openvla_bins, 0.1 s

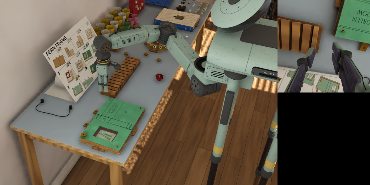R -174 -36 1844, -2 78 63, -19 61 -77, 38. Base. Camera 1220, 1 -77 -63

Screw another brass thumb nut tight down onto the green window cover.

133 114 145 129 110 115 81 128 128 128
